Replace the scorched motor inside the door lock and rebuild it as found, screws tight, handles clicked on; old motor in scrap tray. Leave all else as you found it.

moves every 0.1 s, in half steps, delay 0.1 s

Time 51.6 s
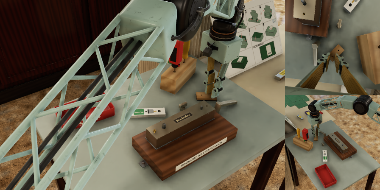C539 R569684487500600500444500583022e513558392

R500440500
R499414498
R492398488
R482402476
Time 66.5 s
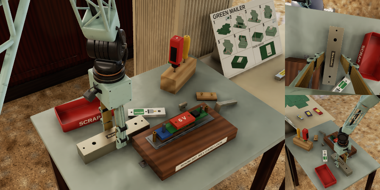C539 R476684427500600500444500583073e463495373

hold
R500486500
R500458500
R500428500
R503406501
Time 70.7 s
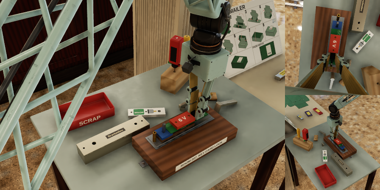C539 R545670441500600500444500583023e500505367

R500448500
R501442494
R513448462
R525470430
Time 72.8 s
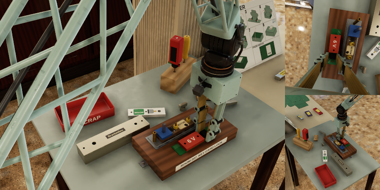C539 R551677425500600500444500583037e507503362

R500466500
R500478500
hold
hold
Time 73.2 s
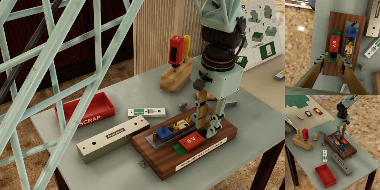C539 R551672424500600500444500583038e505500359

R494476502500500500492
R486452505
R458442509
R432454514
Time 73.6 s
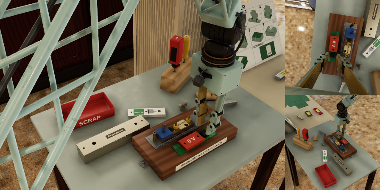C539 R550667425500600500444500583030e503497358

R413480518
R411504519
R428538515
R453556510
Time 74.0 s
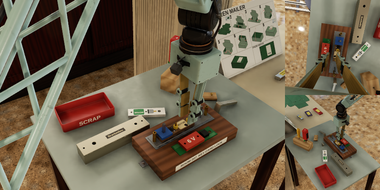C539 R534662428501600500444500583030e492491358

R479554505
R494540502
R500518500
hold
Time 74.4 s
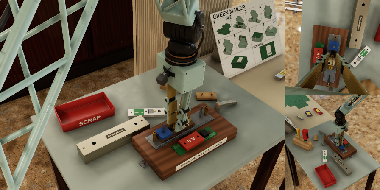C539 R527672430501600499444501583030e491496364

hold
hold
hold
R500500500
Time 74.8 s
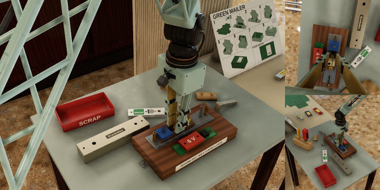C539 R527673429500600500444500583030e492497364

R500500500
R500498500
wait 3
R500500500500500500481
hold
hold
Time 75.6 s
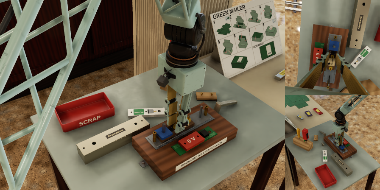C539 R527673429500600500444500583030e492497364

hold
hold
hold
R500482500
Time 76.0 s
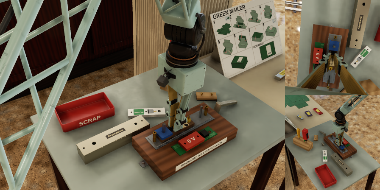C539 R527673429500600500444500583014e492497364

R500452500
R520438501
R555452506
R587476511
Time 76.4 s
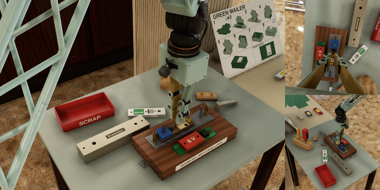C539 R530663430501600501444500583014e490492360

R603492513
R607506512
R607518512
R589538510
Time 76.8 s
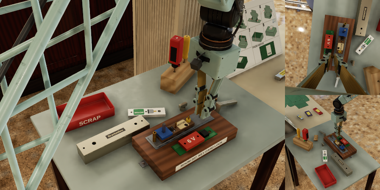C539 R551662432498600499444500583014e501498360

R562560506
R534566504
R513552501
R500532500
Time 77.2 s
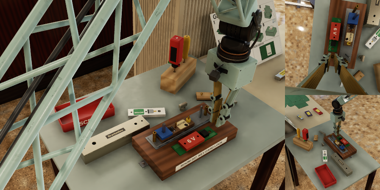C539 R563673434499600499444500583014e511509363

R498522501
R498514501
hold
hold
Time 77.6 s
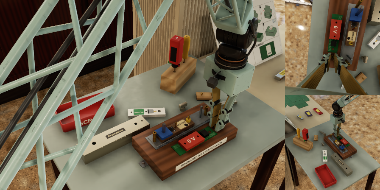C539 R563678434500600500444500583014e512511365

hold
hold
R500500500500500500516
hold
hold
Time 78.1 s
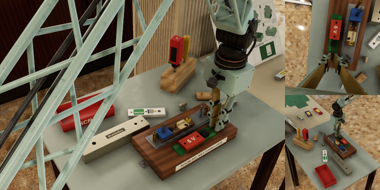C539 R562677434500600500444500583014e512511365

hold
hold
hold
R500488500
R500466500
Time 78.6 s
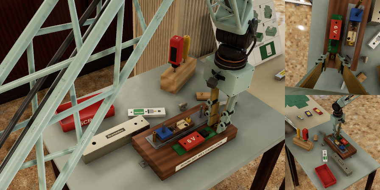C539 R562677434500600500444500583030e512511365

R496438501
R489418502
R469420504
R438438508
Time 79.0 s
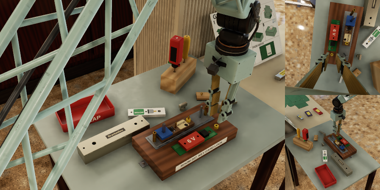C539 R561664434500600500444500583030e509504361

R414472512
R406506515
R424540513
R450566508
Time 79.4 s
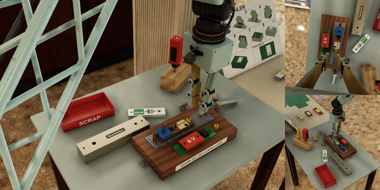C539 R543660437501600500444500583030e498496360

R476570504
R493554500
R500530500
R503512501
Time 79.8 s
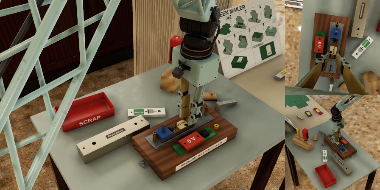C539 R538672437500600499444501583030e497502367

hold
hold
R500500500500502500481
hold
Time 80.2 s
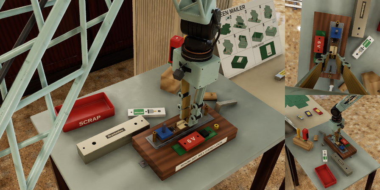C539 R539673437500600500444500583030e498503367

hold
hold
hold
hold
R500484500500500500496
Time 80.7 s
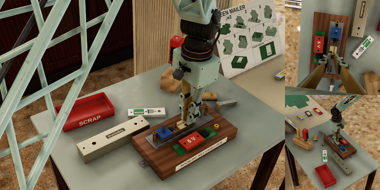C539 R539673437500600500445500583014e498503367

R500452500
R516432499
R546436500
R579462502
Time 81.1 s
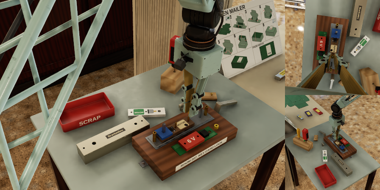C539 R541663437501600500445500583014e496498364

R599484503499498503500
R603510503
R598540502
R573562501
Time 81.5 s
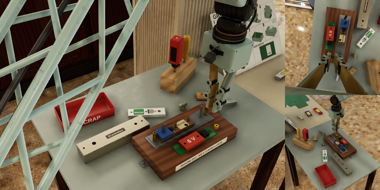C539 R561661438498600499444499583014e506503362

R543580500
R516576499
R504554499
R500528500
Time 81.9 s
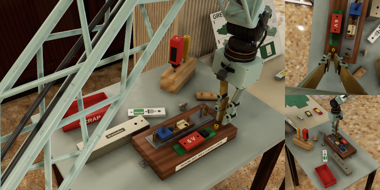C539 R569676438499600499444500583014e515514365

hold
hold
hold
R500502500500500500516
hold
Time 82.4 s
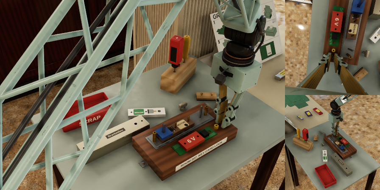C539 R569678438500600500444500583014e515516366

hold
hold
hold
hold
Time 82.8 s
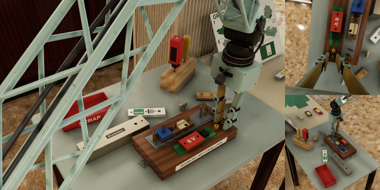C539 R569678438500600500444500583030e515516366

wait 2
R500480500500500500528
R500458500
R497430499
R491418497
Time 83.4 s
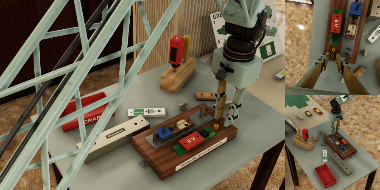C539 R569672438500600500444500583038e514513365

R466420489
R439434481
R414462476
R404486473
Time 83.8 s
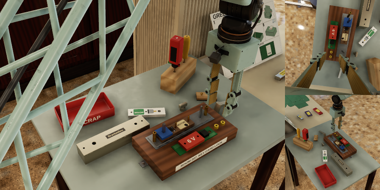C539 R560657435501600501444499583058e507501359

R401500471
R401500471
R401498471
R401502471
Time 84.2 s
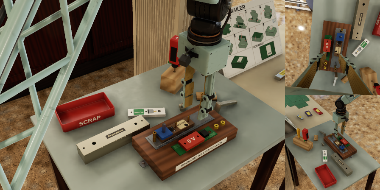C539 R539656429501600501444500583058e495490356

R403516471
R413534474
R440558483
R467570491
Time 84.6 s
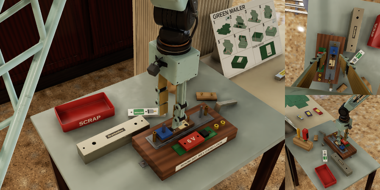C539 R520660423502600501444500583058e484485355

R488566496
R497548499
R502524499
hold
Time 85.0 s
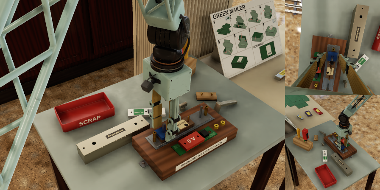C539 R517673423500600500444500583058e486491361

hold
hold
R498502501500502500480
hold
R500500500500500500500
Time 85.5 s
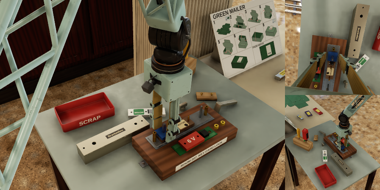C539 R517673423500600500444500583058e486492362

hold
R500496500
R500480500
R500458500500500500496
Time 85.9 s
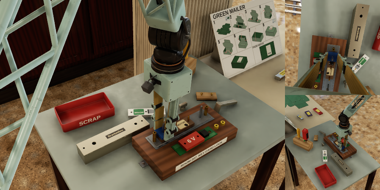C539 R517673423500600500444500583041e486491362

R499434498
R500426493
R507440457
R517468418
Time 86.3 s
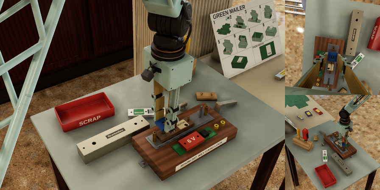C539 R517661422500600500444500583041e483484355

R520512402
R517552411
R512586446
R504596478
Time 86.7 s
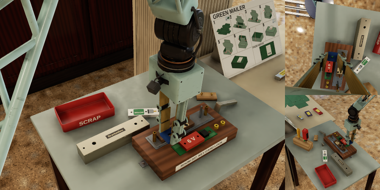C539 R521661404500600502444498583041e487479346

R501576497
R500544500
R499514498
hold
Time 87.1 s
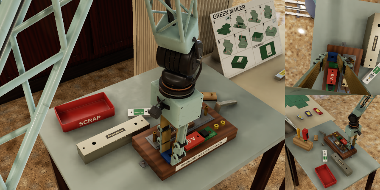C539 R521677401500600499444500583041e492488354

hold
hold
R501500502500500500517
hold
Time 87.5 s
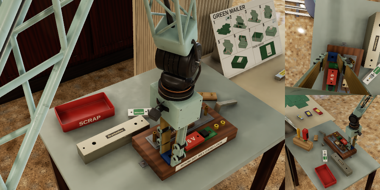C539 R521677401500600500444500583041e493488354

R500500500
hold
R500498500
R500492500
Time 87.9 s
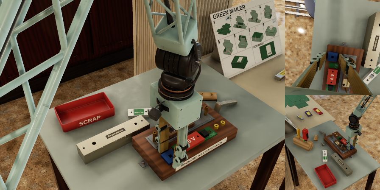C539 R521677401500600500444500583058e493488354

R500480500
R500446500
R502414506
R505402525
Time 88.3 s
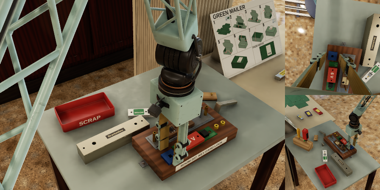C539 R521672401500600500444500583058e491485351

R510416554
R517448585
R521484602
R523530602
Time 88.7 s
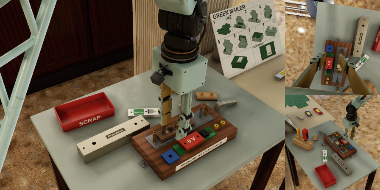C539 R523654411500600500444500583058e485479346

R518560584
R510582551
R504590524
R502572506
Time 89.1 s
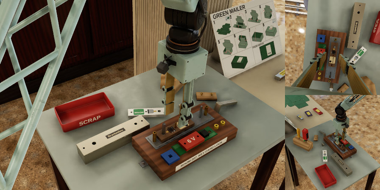C539 R527664428499600498444501583058e489492361

R501548502
R501524497
hold
hold
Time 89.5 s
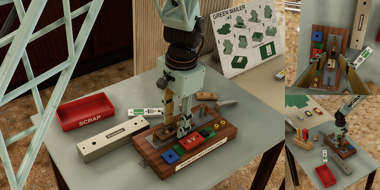C539 R527676429500600499444500583058e492498365

hold
R500502500500500500476
hold
hold
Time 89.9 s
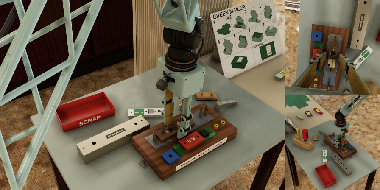C539 R527676429500600500444500583058e492498365

hold
hold
hold
hold
R500500500500500500496
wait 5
R500474500
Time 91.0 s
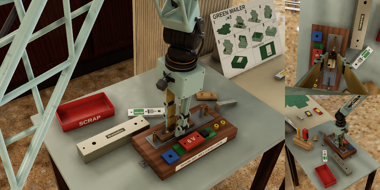C539 R527676429500600500444500583037e492498365

R500446500
R500418500
R495416503500496500500
R472432512498472501500
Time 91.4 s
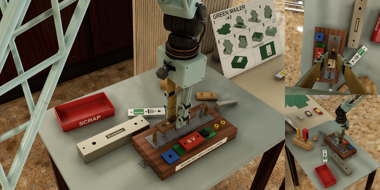C539 R527664429500600501444500583037e490492361

R448458523498446501500
R431486530497432499500
R423496533500430500500
R421498534501430502500
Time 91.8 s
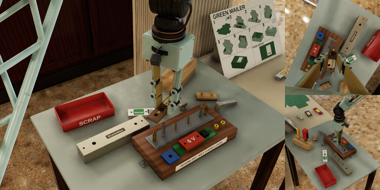C539 R515656434501600500417501555037e482487359

R425500532501430502500
R425500532501432502500
R425500532501432502500
R425498532499432503500
